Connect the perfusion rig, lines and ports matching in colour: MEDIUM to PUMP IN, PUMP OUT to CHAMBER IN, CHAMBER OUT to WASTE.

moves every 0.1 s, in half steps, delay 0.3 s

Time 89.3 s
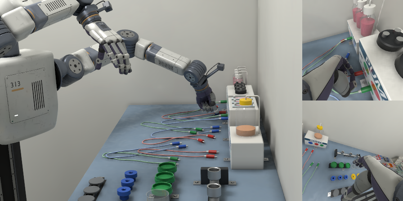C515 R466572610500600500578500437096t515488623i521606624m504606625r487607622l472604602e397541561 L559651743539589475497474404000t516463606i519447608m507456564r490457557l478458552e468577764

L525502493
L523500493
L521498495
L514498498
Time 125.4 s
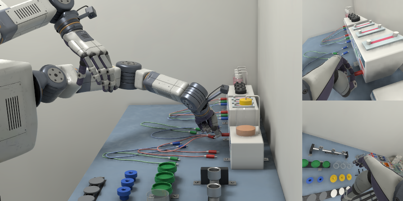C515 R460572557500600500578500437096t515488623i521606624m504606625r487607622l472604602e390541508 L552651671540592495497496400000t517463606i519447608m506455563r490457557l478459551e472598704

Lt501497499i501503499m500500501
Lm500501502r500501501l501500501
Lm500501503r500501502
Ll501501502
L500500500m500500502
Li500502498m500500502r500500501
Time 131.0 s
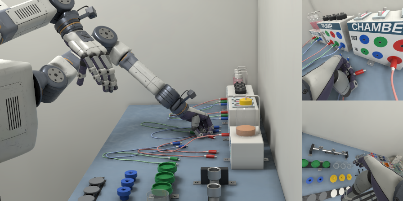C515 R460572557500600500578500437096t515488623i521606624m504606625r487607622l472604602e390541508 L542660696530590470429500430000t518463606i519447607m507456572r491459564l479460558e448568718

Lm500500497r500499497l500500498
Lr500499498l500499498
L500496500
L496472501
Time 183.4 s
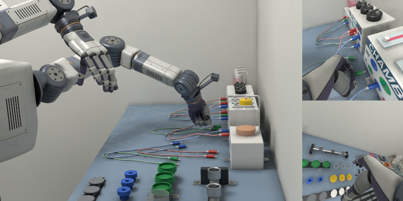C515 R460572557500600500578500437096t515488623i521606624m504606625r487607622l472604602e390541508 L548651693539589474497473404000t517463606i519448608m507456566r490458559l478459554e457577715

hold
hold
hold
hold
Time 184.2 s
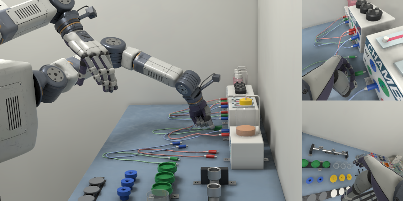C515 R460572557500600500578500437096t515488623i521606624m504606625r487607622l472604602e390541508 L548651693539588474497473404000t517463606i519448608m507456566r490458559l478459554e457578715

L514500498
L519500496
L514500498
Lt501496498i500504498
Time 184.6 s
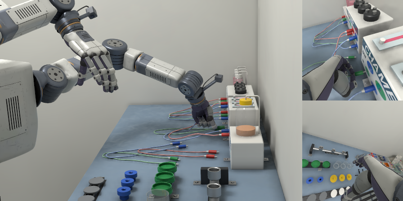C515 R460572557500600500578500437096t515488623i521606624m504606625r487607622l472604602e390541508 L551652694539588474497473404000t517463606i519448608m507456566r490458559l478459554e459580714

hold
Lt502495498i501505498m500500499r500500499l500500499
Lt502494497i501506497m500499498r500499498l500499498
L506500497
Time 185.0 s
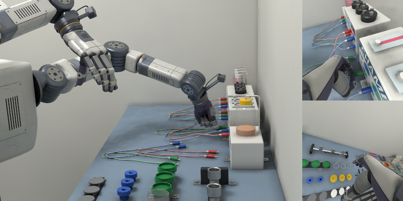C515 R460572557500600500578500437096t515488623i521606624m504606625r487607622l472604602e390541508 L553652694539589474497473404000t516463606i519447608m507456566r490458559l478459554e460581713

L510500497t502493496i501507496m500499498r500499498
L513500496
hold
hold
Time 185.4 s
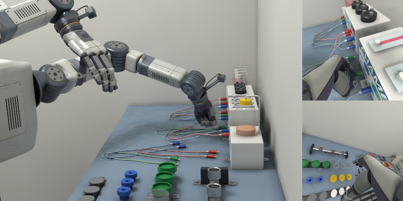C515 R460572557500600500578500437096t515488623i521606624m504606625r487607622l472604602e390541508 L553652694539589474497473404000t516463606i519448608m507455564r490457557l478458552e460581713

L515494490
L518490486
L520492484
L524494487
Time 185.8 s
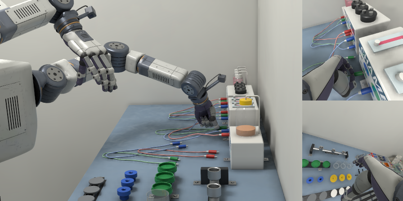C515 R460572557500600500578500437096t515488623i521606624m504606625r487607622l472604602e390541508 L553652694538589474498473404000t516463606i519447608m507455563r490457557l478458552e461582713

L528498489
L529500490
hold
hold
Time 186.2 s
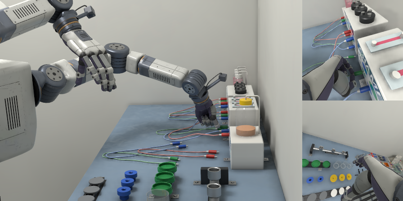C515 R459572558500600500578500437096t515488623i521606624m504606625r487607622l472604602e390541508 L554651693539589475498473404000t516462606i519446608m507455563r490457557l478458552e461583713

L517500494
L508500497
L504500500
L500500502
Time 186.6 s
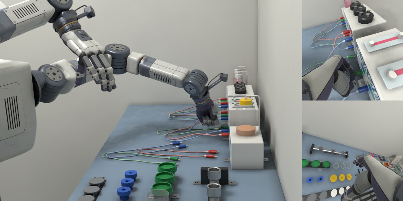C515 R459572557500600500578500437096t515488623i521606624m504606625r487607622l472604602e390541508 L554651692538589475498473404000t516462606i519447607m507455563r490457557l478458552e462584712

L498500500
hold
Lt501496498i501505498m500500499l500500499
Li501504498
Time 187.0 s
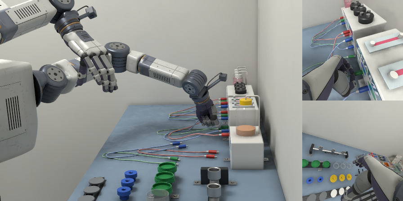C515 R460572557500600500578500437096t515488623i521606624m504606625r487607622l472604602e390541508 L554651693539588474497473404000t517462606i519447608m507455563r490457557l478458552e461582713

Lt501497499i501503499m500501501r500500501l501500501
L500500500m499501503r500501502l501501502
L502500500
Lt501499499i500500499m500500504r500501502l501501502
Lt501502499i499495499m500500506r500502503l501502503
Lt501505500i499491500m500501508r500501507l500501505
Li498491500m500500506l500501505
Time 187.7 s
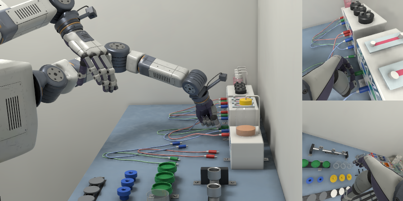C515 R460572557500600500578500437096t515488623i521606624m504606625r487607622l472604602e390541508 L554651693539588474497473404000t517463607i520447608m506456565r490458558l478459553e461582713

Lt501505501m500501503r500500504
Li499498500m500500501r500500502
Lt500501500l500500501
L498496500
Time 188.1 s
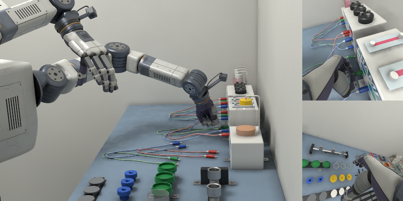C515 R460572557500600500578500437096t515488623i521606624m504606625r487607622l472604602e390541508 L554651693539588474497473404003t517466606i519440608m506457573r490460564l478461557e461582713

L492482501
L481464506
L458460513502500498500
L437466522506502499500
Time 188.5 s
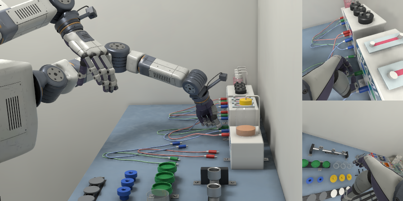C515 R460573557500600500578500437096t515488623i521606624m504606625r487607622l472604602e390541508 L554650693539588474497473404006t518468606i518438608m506457574r490460566l478461559e461582713

L424482541510504499500
L423494555514506498500
L424498561517506496500
L424498563516506498500
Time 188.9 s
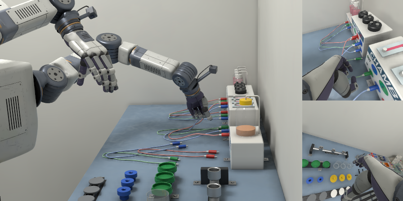C515 R460572557500600500578500437096t515488623i521606624m504606625r487607622l472604602e390541508 L544643696539589477496476403006t518468606i518438608m506457574r490460566l478461559e454574716

L424500563516506498500
L426502561517504496500
L430510558516504498500
L437522551514504498500
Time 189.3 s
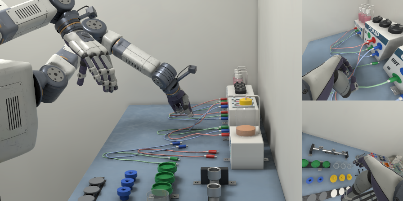C515 R460573557500600500578500437096t515488623i521606624m504606625r487607622l472604602e390541508 L528643710541590485492488401006t518468606i518438608m506457574r490460566l478461559e439560719

L462536532510504499500
L486544512
L500532502
hold
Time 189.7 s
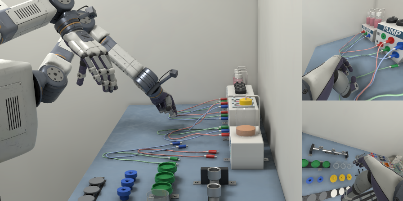C515 R460572557500600500578500437096t515488623i521606624m504606625r487607622l472604602e390541508 L513646721542590494488499401006t518468606i518438608m506457574r490460566l478461559e428553719

hold
hold
hold
L516514500
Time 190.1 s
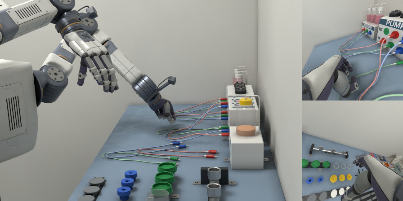C515 R460573557500600500578500437096t515488623i521606624m504606625r487607622l472604602e390541508 L513651722542591495488500401006t518468606i518438608m506457574r490460566l478461559e430555720

L528526499
L531534498
L524532499
L514528500
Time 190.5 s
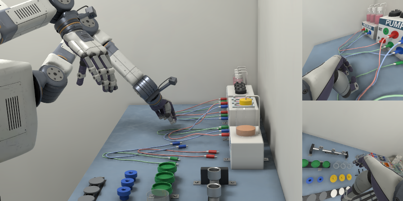C515 R460572557500600500578500437096t515488623i521606624m504606625r487607622l472604602e390541508 L515652722542591495488500401006t518468606i518438608m506457574r490460566l478461559e431556720

L504522500
L500514500
hold
hold
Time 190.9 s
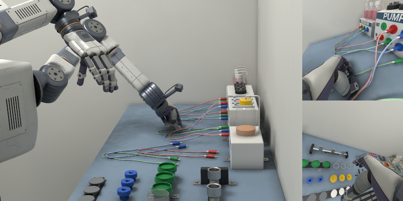C515 R460572557500600500578500437096t515488623i521606624m504606625r487607622l472604602e390541508 L519659722542591495488500401006t518468606i518438608m506457574r490460566l478461559e437561720

Lt499495500i500505500
hold
hold
Li501505500
hold
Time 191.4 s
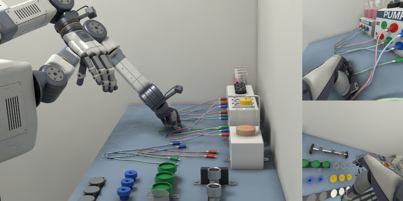C515 R460572557500600500578500437096t515488623i521606624m504606625r487607622l472604602e390541508 L519660722542591495488500401005t518468606i518438607m506457574r490460566l478461559e438562720

Lt500499500i501505500
Lt500504500i500504500
Lt500498499i500503498m500500499r500500499
Lt501493497i501507496m500500497r500500497l501500497
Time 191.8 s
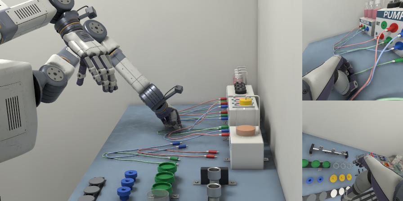C515 R460572557500600500578500437096t515488623i521606624m504606625r487607622l472604602e390541508 L519660722542591495488500401000t518463606i519445608m506457574r490460566l478461559e438562720

Lt501488495i502509494
Lm500500497r500500497
L500502500t501489495i502509495m500500497r500500497l501499497
Li502510494m500500497
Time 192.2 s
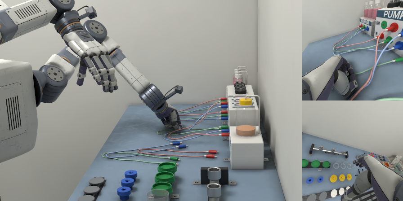C515 R460572557500600500578500437096t515488623i521606624m504606625r487607622l472604602e390541508 L519660722542591495488500401000t518462605i519449607m506457572r490460564l479461558e438562720

Lt501489494m500500497r500500497
Lm500500497r500500497l500500498
L498502502m500500497l500500498
L481502508m500500497r500499497l500500498
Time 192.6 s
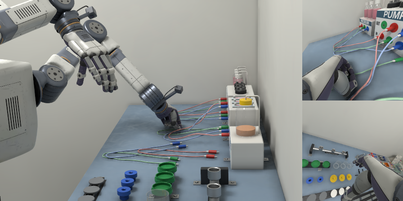C515 R460572557500600500578500437096t515488623i521606624m504606625r487607622l472604602e390541508 L519660722542591495488500401000t518462606i519448607m507457569r490460561l479460555e438562720

L464502516m500500497l500499498
L451502518m500499498
L449502520r499499499e456494511
L451502518t501490495i502509495m500499499l500499499e448504516
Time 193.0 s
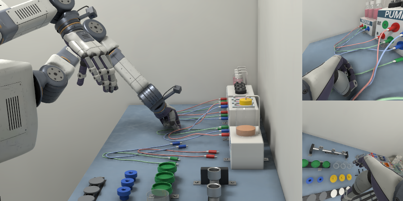C515 R460573557500600500578500437096t515488623i521606624m504606625r487607622l472604602e390541508 L517660723542591495488500401000t518462606i520449607m507456565r490459558l479460552e437562720

L453502518t501489494i502510494r499499499e443508517
L451502518t501490495i502509495r500499499e444508513
L451504518t501488494i502510494e451500508
L451504520i502511493
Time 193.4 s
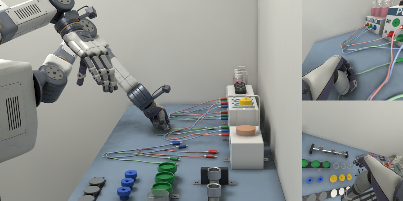C515 R460572557500600500578500437096t515488623i521606624m504606625r487607622l472604602e390541508 L507660726542590495488500401000t518462606i519449607m507455563r490458557l478459551e428560722

L451504520r500499500
L451504520t501488493
L454504516
L470500512
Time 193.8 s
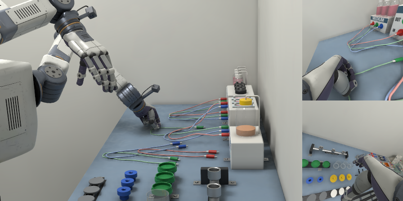C515 R460572557500600500578500437096t515488623i521606624m504606625r487607622l472604602e390541508 L497660730542590495488500401000t518462606i520449608m507455563r490458556l478458551e418560724

L487496506
L500486502t501492495i501506495m500500502r500501502l500501501
L502474500t500500498i499497498m500501506r500502506l501501503
L500458500t499506500i498490500m500501510r500502505l501502507
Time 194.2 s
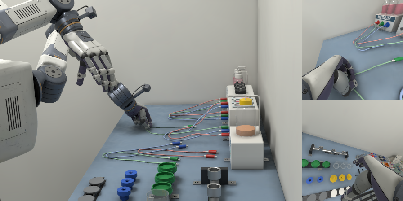C515 R460572557500600500578500437096t515488623i521606624m504606625r487607622l472604602e390541508 L489659733542591495488500401000t518462606i520449608m507455563r490457556l478458551e411557723

L500448500t499507500i497489500r500502507l500502505
L500448500t499507501i498491501m500500506r500501505l500501503
L500456498t500503501i499497501l500500502
L500474500r500500502
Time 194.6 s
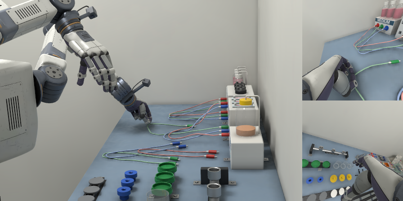C515 R460572557500600500578500437096t515488623i521606624m504606625r487607622l472604602e390541508 L489653733542591495488500401000t518464605i519443607m507457570r490459561l479460555e409553722

L500490500i500501500
Ll500500502
hold
L506502501500498500500t500499500
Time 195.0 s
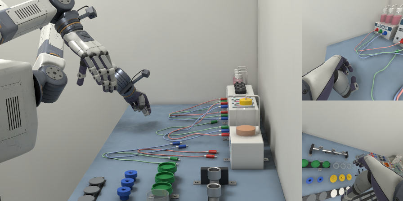C515 R460572557500600500578500437096t515488623i521606624m504606625r487607622l472604602e390541508 L489645733542591495488500401007t518469607i518437608m507456574r490460566l478461558e406546718

L527504495500490500500
L556506489500482500500
L581510484500476500500
L595512481500472500500
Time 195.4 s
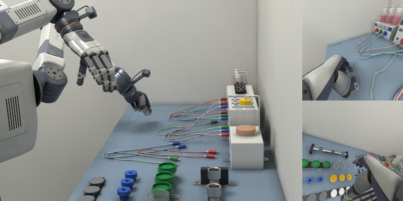C515 R460572557500600500578500437096t515488623i521606624m504606625r487607622l472604602e390541508 L490645733542591495489500401006t518468607i518438608m507457574r490460566l478461560e406546718

L599512480500468500500
L595512479500470500500
L573516483500476498500
L548520490500484498500
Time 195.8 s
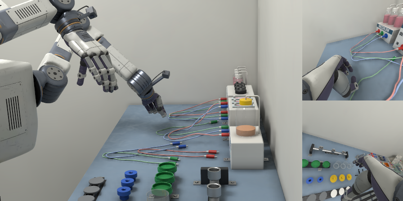C515 R460572557500600500578500437096t515488623i521606624m504606625r487607622l472604602e390541508 L507647730542591503507500400006t518468607i518438608m507457574r490460566l478461560e423553720

L523512497
L506504499502498500500
hold
L500500500500500500500
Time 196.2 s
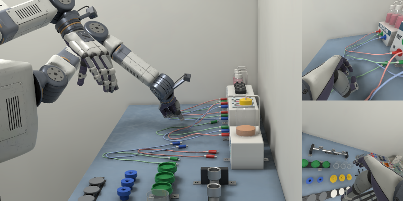C515 R460573557500600500578500437096t515488623i521606624m504606625r487607622l472604602e390541508 L521651727542590509523499403006t518468607i518438608m507457574r490460566l478461560e440563720

hold
L502502502
L513512506
L525524509
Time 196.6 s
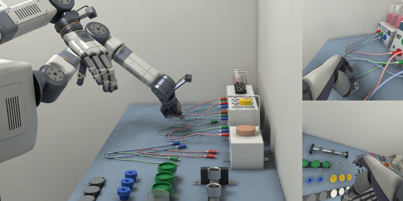C515 R460572557500600500578500437096t515488623i521606624m504606625r487607622l472604602e390541508 L521651727542590510523500403006t518468607i518438608m507457574r490460566l478461560e441564720

L527532507
L523532507
L514528504
L504522502
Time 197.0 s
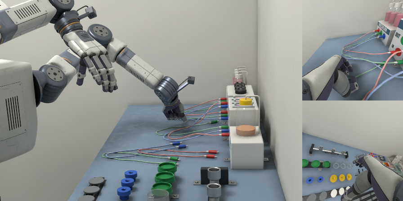C515 R460572557500600500578500437096t515488623i521606624m504606625r487607622l472604602e390541508 L524654729541590510523500403006t518468607i518438608m507457574r490460566l478461560e444566720

L500514500
hold
hold
Lt499496500i500505500
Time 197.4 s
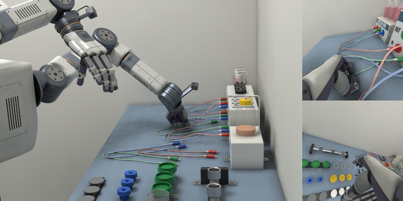C515 R460572557500600500578500437096t515488623i521606624m504606625r487607622l472604602e390541508 L527660729542590510523500403006t518468607i518438608m507457574r490460566l478461560e448570719

hold
hold
Li501505500
hold
Lt500499500i501505500
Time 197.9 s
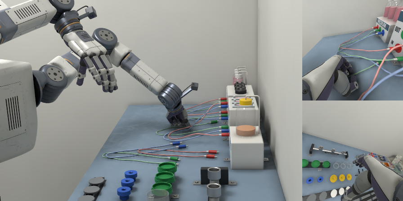C515 R460572557500600500578500437096t515488623i521606624m504606625r487607622l472604602e390541508 L527660729542590510523500403001t518465606i518441608m507457574r490460566l478461560e448570719

Lt500502500i499500500
Lt500497498i500504498m500500499r500500499l501500499
Lt500492496i501507496m500500497r500500497l501500497
Lt501489494i502510494
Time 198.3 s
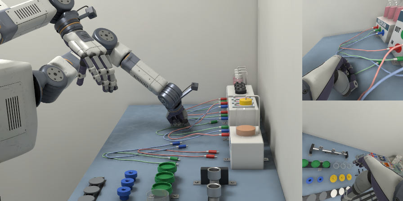C515 R460572557500600500578500437096t515488623i521606624m504606625r487607622l472604602e390541508 L527660729542590510523500403000t518463606i519446608m507456574r490460566l478461560e448570719

Lt501490495m500500497r500500497
Lt501490495m500500497r500500497l501500498
Li502510495m500500497l501500498
Lt501490495i502510494m500500497r500500497l500500498
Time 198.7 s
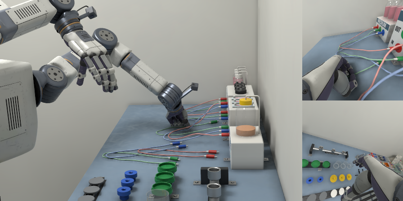C515 R460572557500600500578500437096t515488623i521606624m504606625r487607622l472604602e390541508 L527660729542590510523500403000t518462605i520448607m507456571r490460563l479461557e448570719

L500502500t501489495m500500497r500500497l500500498
L498502498500504500500t501489494m500500497l500500498
L496502485500516500500m500500497r500499497l500499498
L493502471500528500500t501489494i502511493m500500497l500499498
L491502461500536500500
